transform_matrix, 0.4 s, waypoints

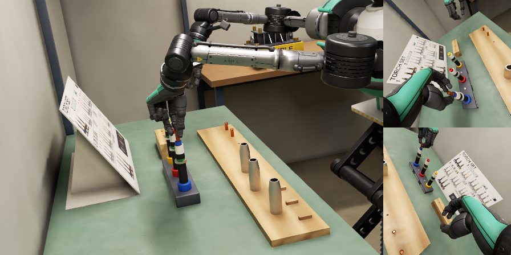R 530 -289 183, 0 0 -100, 86 50 0, 17, tips 15 31 124, 24 63 126, 6 63 125, -10 40 66, -21 39 59. L 649 92 170, 0 2 -100, -30 95 2, 15, tips 15 -32 125, 24 -62 125, 6 -61 126, -10 -41 64, -21 -39 59. Base. Camera 774 1107 519, -15 -93 -32, -97 20 -12
right matrix: -0.502 0.865 -0.002 0.530 0.865 0.502 -0.001 -0.289 0.000 -0.002 -1.000 0.183; gripper: 0.017; thumb: 0.015 0.031 0.124; index: 0.024 0.063 0.126; middle: 0.006 0.063 0.125; ring: -0.010 0.040 0.066; little: -0.021 0.039 0.059
left matrix: -0.953 -0.304 0.000 0.649 -0.304 0.952 0.016 0.092 -0.005 0.016 -1.000 0.170; gripper: 0.015; thumb: 0.015 -0.032 0.125; index: 0.024 -0.062 0.125; middle: 0.006 -0.061 0.126; ring: -0.010 -0.041 0.064; little: -0.021 -0.039 0.059
base: 0.000 0.000 0.000

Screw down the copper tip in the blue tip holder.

right matrix: -0.502 0.865 -0.001 0.530 0.865 0.502 -0.003 -0.288 -0.002 -0.002 -1.000 0.183; index: 0.024 0.064 0.126; ring: -0.010 0.040 0.065
left matrix: -0.535 -0.845 -0.005 0.646 -0.845 0.535 0.011 0.091 -0.006 0.010 -1.000 0.169; gripper: 0.013; thumb: 0.015 -0.033 0.125; index: 0.024 -0.060 0.125; middle: 0.006 -0.060 0.125; ring: -0.010 -0.041 0.065
base: 0.000 0.001 0.001
